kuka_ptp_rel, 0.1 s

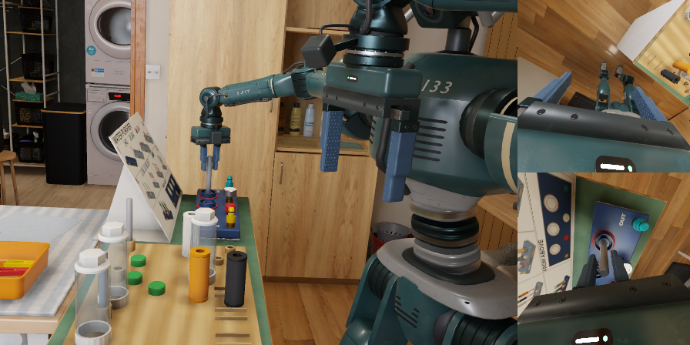R joints 87 105 -105 60 -80 75 -140, 176 -756 129, 0 0 -100, -100 -6 0, 26. L joints 139 50 -115 117 123 -91 59, 362 207 374, 0 0 -100, 0 -100 0, 110. Torso joints 479. Base. Camera 713 658 515, -43 -87 -25, -90 43 7

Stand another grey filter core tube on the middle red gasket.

R: PTP_REL {A1 1.00, A2 0.58, A3 1.99, A4 0.49, A5 -1.85, A6 2.37, A7 0.34}
L: PTP_REL {A1 0.16, A2 -0.06, A3 0.11, A4 -0.21, A5 0.21, A6 -0.24, A7 -0.08}
SET_torso({t1 -2.0})
